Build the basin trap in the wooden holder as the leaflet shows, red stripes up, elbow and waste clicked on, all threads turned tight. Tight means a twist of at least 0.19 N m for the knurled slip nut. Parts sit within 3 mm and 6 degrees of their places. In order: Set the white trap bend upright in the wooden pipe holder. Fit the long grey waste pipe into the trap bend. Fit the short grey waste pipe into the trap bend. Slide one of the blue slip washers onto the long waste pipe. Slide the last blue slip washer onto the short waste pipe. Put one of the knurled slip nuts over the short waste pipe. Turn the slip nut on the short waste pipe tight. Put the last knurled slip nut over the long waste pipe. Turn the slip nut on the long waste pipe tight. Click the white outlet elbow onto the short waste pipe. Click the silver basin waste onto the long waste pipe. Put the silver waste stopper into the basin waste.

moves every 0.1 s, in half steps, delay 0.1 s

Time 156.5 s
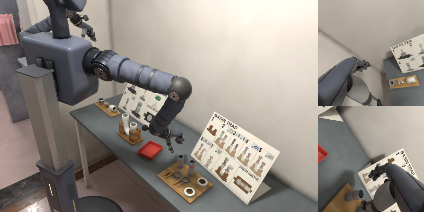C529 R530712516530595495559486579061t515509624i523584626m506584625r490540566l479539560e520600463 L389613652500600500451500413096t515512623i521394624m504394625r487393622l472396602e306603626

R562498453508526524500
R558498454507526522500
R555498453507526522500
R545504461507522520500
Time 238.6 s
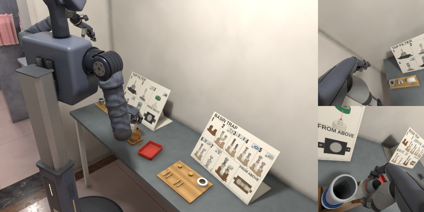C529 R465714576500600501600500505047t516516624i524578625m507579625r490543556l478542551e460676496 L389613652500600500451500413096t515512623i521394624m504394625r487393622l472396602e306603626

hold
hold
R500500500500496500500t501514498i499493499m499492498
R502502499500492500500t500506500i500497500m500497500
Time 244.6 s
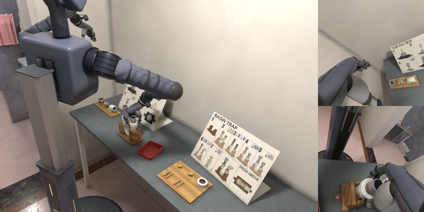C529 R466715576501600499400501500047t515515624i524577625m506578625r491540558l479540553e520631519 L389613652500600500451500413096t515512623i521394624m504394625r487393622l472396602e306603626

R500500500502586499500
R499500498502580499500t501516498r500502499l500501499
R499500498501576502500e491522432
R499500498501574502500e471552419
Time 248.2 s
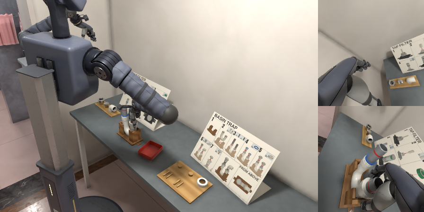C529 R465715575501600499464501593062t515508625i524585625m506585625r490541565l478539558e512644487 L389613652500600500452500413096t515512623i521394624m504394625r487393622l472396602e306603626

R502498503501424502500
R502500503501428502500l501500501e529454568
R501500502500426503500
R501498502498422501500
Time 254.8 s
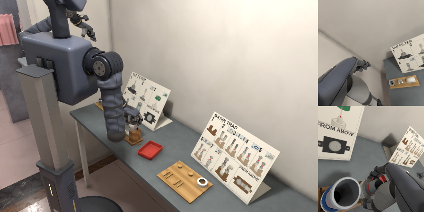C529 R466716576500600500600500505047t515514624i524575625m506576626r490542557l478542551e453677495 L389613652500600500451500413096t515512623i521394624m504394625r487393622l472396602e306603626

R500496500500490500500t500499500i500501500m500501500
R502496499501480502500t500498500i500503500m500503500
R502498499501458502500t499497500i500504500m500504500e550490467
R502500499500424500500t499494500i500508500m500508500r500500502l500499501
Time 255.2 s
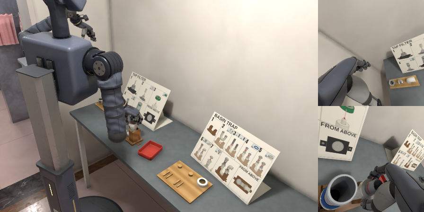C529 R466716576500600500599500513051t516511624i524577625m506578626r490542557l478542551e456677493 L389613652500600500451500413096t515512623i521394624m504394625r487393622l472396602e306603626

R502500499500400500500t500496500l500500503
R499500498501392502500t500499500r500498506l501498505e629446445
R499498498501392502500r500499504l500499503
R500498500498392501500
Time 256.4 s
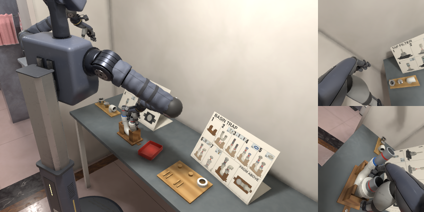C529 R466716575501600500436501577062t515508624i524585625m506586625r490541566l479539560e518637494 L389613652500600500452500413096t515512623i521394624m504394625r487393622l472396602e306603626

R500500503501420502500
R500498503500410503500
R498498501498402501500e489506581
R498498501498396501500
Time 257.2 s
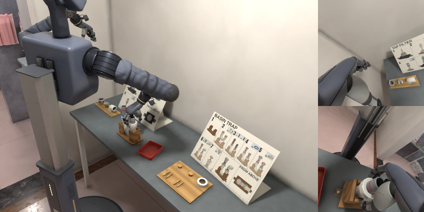C529 R466715576500600500413500450062t515508624i524585625m506586625r490541566l479539560e515636526 L389613652500600500452500413096t515512623i521394624m504394625r487393622l472396602e306603626

R500500500499390498500e463488583
R501498502500390497500e466478581
R501498502500404497500
R500500500499426498500
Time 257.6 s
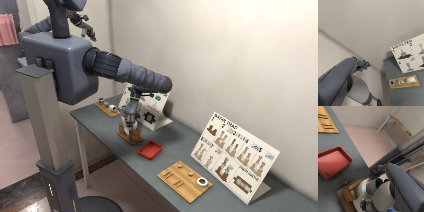C529 R466715576499600501477500403062t515508624i524585625m506586625r490541566l479539560e507633543 L389613652500600500452500413096t515512623i521394624m504394625r487393622l472396602e306603626

R500500500499454498500
R501500502499480498500
hold
hold
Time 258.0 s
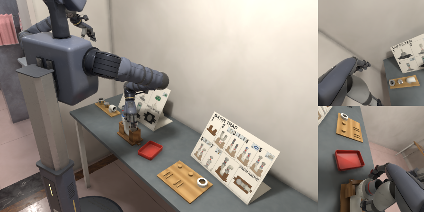C529 R466715576500600500514500401062t515508624i524585625m506586625r490541566l479539560e504632549 L389613652500600500451500413096t515512623i521394624m504394625r487393622l472396602e306603626

hold
R500500500502504499500t500505500i500495500m500495500
R499500498503506500500
R499500498501508502500t500505500i500495500m500495500
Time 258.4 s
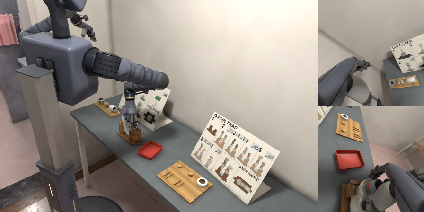C529 R466715576500600500513500401057t515510624i524582625m506583626r490541566l479539560e504632549 L389613652500600500451500413096t515512623i521394624m504394625r487393622l472396602e306603626

R500500500500510500500t500504500i500495500m500495500
R502502499500520500500t500504500i500495500m500495500
R502504499500536500500t500499500i500495500m500495500e509500488
R500502500500560500500t501504500i500498500m500497499
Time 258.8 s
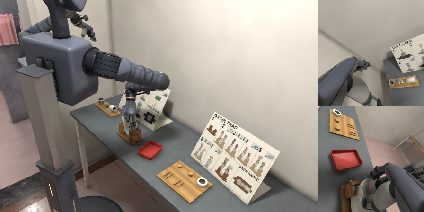C529 R466716575500600500500500400049t515513624i524577625m507578626r490541566l479539560e505633547 L389613652500600500451500413096t515512623i521394624m504394625r487393622l472396602e306603626

R500502500500584500500t502515498i499495499m500494498r500500498l500500498
R500502500501594502500t502526495i499491498m499490497r500500497l501500497
R503500500501596502500t502527495i498489498m499488497
R500500500501596502500t502527494i499487498m499485496r500500497l501501497e534502429
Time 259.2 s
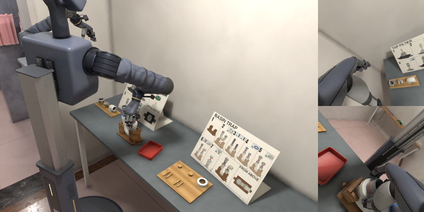C529 R466716576500600500442501419047t515516624i524576625m506578625r490541563l479539557e510634538 L389613652500600500451500413096t515512623i521394624m504394625r487393622l472396602e306603626

R500500500500594500500r500500497
R500500500500594500500l500500498
R500500500501596502500r500501497l500500498
R500500500503596500500e523490415
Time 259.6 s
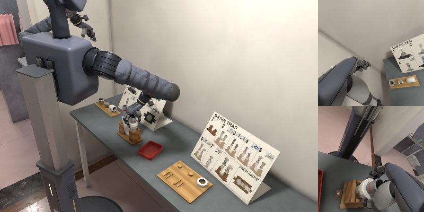C529 R466716576501600499403501477046t515516624i524576625m506578625r490541560l479540555e517635523 L389613652500600500451500413096t515512623i521394624m504394625r487393622l472396602e306603626

R502500499503594500500r500501497l500501498
R502498499501590502500
R500498500501586502500e505498434
R498498501503582500500t503525495i498486498r500501498l500501499e487522427
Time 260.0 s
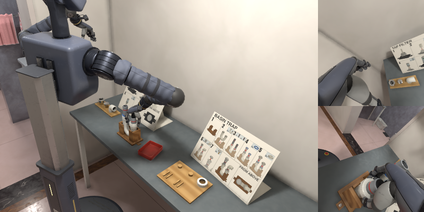C529 R466716575500600499411501545046t515516624i525576625m506578625r490542557l478540552e521633506 L389613652500600500451500413096t515512623i521394624m504394625r487393622l472396602e306603626

R498498501503578500500e470544420
R500498500503572500500
R500500500501558502500
R501500502500544500500
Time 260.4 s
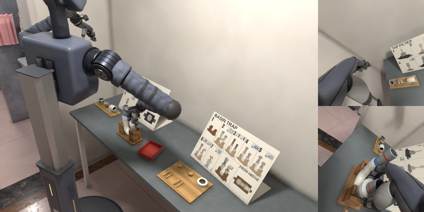C529 R466716575500600500448500585046t515516624i524576626m506578625r490542556l478541551e516640491 L389613652500600500451500413096t515512623i521394624m504394625r487393622l472396602e306603626

R501500502500536500500
R501500502502534499500
R500500500502532499500t506527494i498488497r500501500l500501499
R500500500500532500500
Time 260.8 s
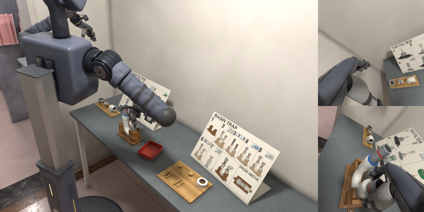C529 R465716576500600500472500596046t512515624i525575626m506578625r490542556l478541551e510646485 L389613652500600500451500413096t515512623i521394624m504394625r487393622l472396602e306603626

R501500502500534500500
R503498500502532499500
R503498500502522499500t509527494
R503500500500514500500
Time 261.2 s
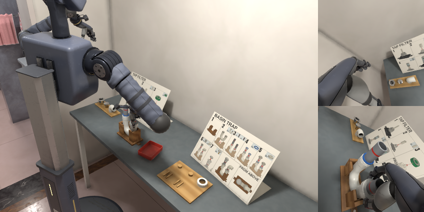C529 R465716576500600500494500600046t511516624i525575625m506578625r490543556l478542551e504651481 L389613652500600500451500413096t515512623i521394624m504394625r487393622l472396602e306603626

R503500500500512500500
R503498500500514500500t511527494
R503498500502514499500
R503500500502512499500
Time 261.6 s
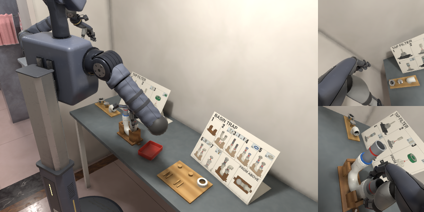C529 R466716576500600500502500600045t510516624i526575625m506578625r490543556l478542551e502654480 L389613652500600500451500413096t515512623i521394624m504394625r487393622l472396602e306603626

R503500500500512500500t513527494i496487497
R503498500500514500500
R503500500500514500500t516527494
R503502500500496500500
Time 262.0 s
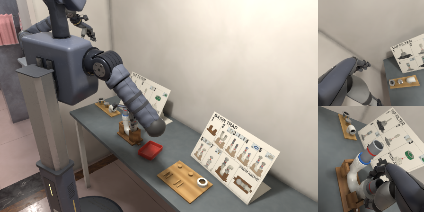C529 R465716575499600501509499600045t509516624i526575625m506577625r490543556l478542551e499655479 L389613652500600500451500413096t515512623i521394624m504394625r487393622l472396602e306603626

Rt517528493i495487497
R503500500
hold
Rt516528493
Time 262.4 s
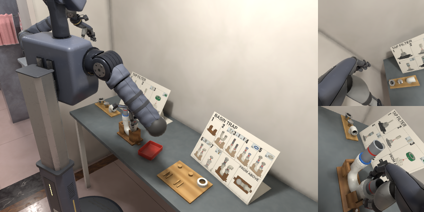C529 R465716575499600501505499600046t512515624i525575625m506577625r490543556l478542551e500655479 L389613652500600500451500413096t515512623i521394624m504394625r487393622l472396602e306603626

Rt510516498i498493499m500492498
Rt501502500i500499500m500499500
Rt500499500i500501500m500501500
Rt500498500i500503500m500503500
Rt501497500i500503500m500504500
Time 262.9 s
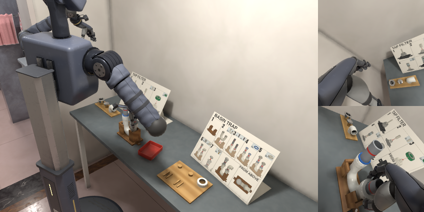C529 R466716576500600501506499600050t511513624i526577625m506578625r490543556l478542551e500655479 L389613652500600500451500413096t515512623i521394624m504394625r487393622l472396602e306603626

Rt501494500i499507500m500507500r500499502l500499501
Rt502487500i499514500m500514500r500497503l500499503
Rt502486500i499516500m500515500r500496505l501498503
Rt502490500i499511500m500510500r500499506l501498506
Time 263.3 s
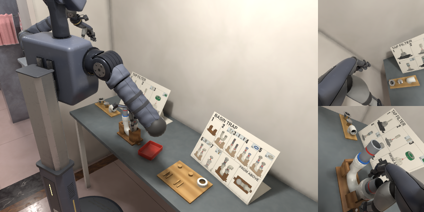C529 R466716576500600501507499600071t513504624i525589626m506590626r490541558l478541552e500655479 L389613652500600500451500413096t515512623i521394624m504394625r487393622l472396602e306603626

Rt502496500r500500505l500499504
Rl500500503
Rr500500502l500500502
Rr500500502
hold
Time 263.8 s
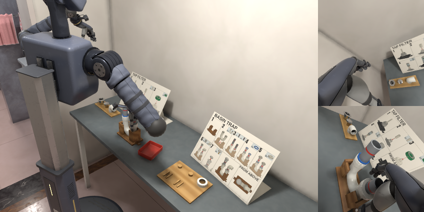C529 R466716576499600501507499600084t515497624i524596626m506596625r490540565l478540558e500655479 L389613652500600500451500413096t515512623i521394624m504394625r487393622l472396602e306603626

Rl501500501
hold
R500488500
R500462500
R500436500
R500422500
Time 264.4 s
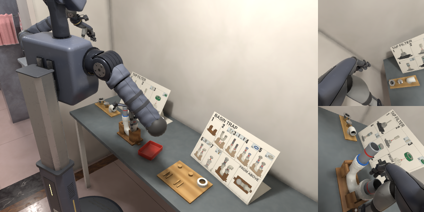C529 R466713576499600501507499600084t515497624i524596626m506596625r490540566l479540559e501654479 L389613652500600500451500413096t515512623i521394624m504394625r487393622l472396602e306603626

R511430492500504500500
R535456473500510500500
R557488457498518501500
R572518446498522501500
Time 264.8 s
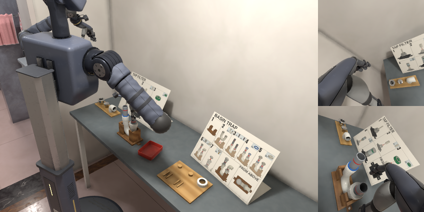C529 R469699573500600501510499599084t515497624i524596626m506596625r490540566l479540559e506648477 L389613652500600500451500413096t515512623i521394624m504394625r487393622l472396602e306603626

R577536442500524500500
R578540441500526500500e514440449
R577540439499526498500e513442458
R577540439499524498500
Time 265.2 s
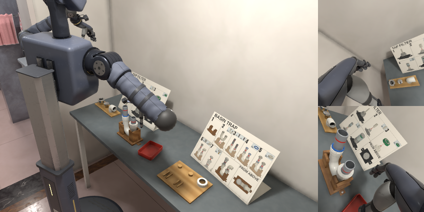C529 R485705561499600501528500596084t515497624i524596626m506596625r490540566l479540559e509636465 L389613652500600500451500413096t515512623i521394624m504394625r487393622l472396602e306603626

R577538439500524500500
R577536436500526500500
R576534435499526498500
R575534433499526498500
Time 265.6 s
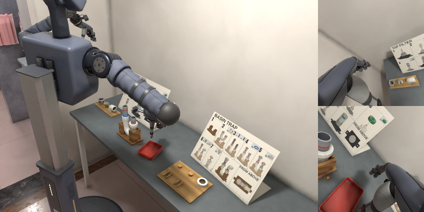C529 R502713548499600501546500589084t515497624i524596626m506596625r490540566l479540559e511625458 L389613652500600500451500413096t515512623i521394624m504394625r487393622l472396602e306603626

R574532432500526500500
R575530430500526500500
R574528429499524498500e498478487
R573526427499524498500e495484486
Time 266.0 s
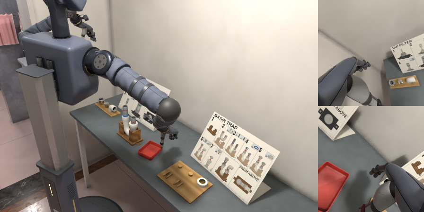C529 R519720533499600501562500578084t515497624i524596626m506596625r490540566l479540559e511618453 L389613652500600500451500413096t515512623i521394624m504394625r487393622l472396602e306603626

R572524426499526498500e490490483
R569522422499526498500e486496481
R568518421499526498500e486496481
R567516419500526500500e484500482
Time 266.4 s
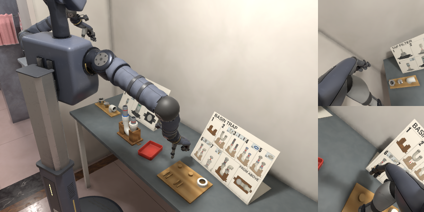C529 R535725517500600500576500565084t515497624i524596626m506596625r490540566l479540559e509616450 L389613652500600500451500413096t515512623i521394624m504394625r487393622l472396602e306603626

R564514419500524500500e481504482
R563510417499524498500e481504482
R560506414499524498500e486500485
R559504413500524500500e490500490
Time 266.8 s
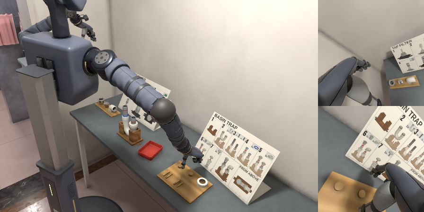C529 R550728499500600500587500550084t515497624i524596626m506596625r490540566l479540559e505616446 L389613652500600500451500413096t515512623i521394624m504394625r487393622l472396602e306603626

R552508426500522500500e491508494
R533520450499514498500e489522498
R516524475499506498500e492526503
R507514492
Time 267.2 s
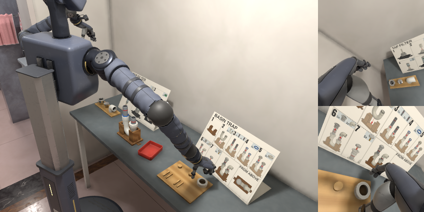C529 R560731484500600500593500536084t515497624i524596626m506596625r490540566l479540559e503618444 L389613652500600500451500413096t515512623i521394624m504394625r487393622l472396602e306603626

hold
hold
hold
hold
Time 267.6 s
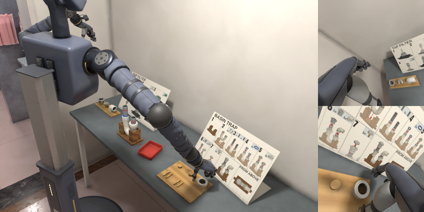C529 R561733483500600500593500536084t515497624i524596626m506596625r490540566l479540559e502620445 L389613652500600500451500413096t515512623i521394624m504394625r487393622l472396602e306603626

R501510502t500505500i500496500m500495500
R505522506
R505528506t500505500i500496500m500495500
R504526505t500505500i500496500m500495500
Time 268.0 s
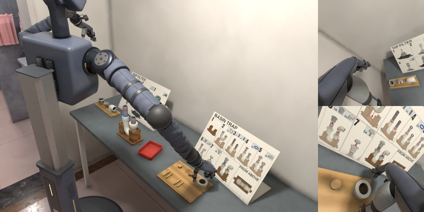C529 R562735483500600500593500536077t515501624i524593626m506593625r490540566l479540559e502622446 L389613652500600500451500413096t515512623i521394624m504394625r487393622l472396602e306603626

R500526500t500505500i500496500m500495500
R500522500t500505500i500496500m500495500
R500516500t500505500i500496500m500495500
R500512500t500504500i500496500m500495500
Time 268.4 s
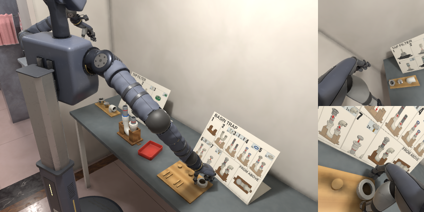C529 R562741484500600500593500536066t515506624i524589626m506587626r490540566l479540559e501628448 L389613652500600500451500413096t515512623i521394624m504394625r487393622l472396602e306603626

Rt500504500i500496500m500495500
Rt500504500i500496500m500495500
Rt500504500i500496500m500495500
Rt500504500i500495500m500495500
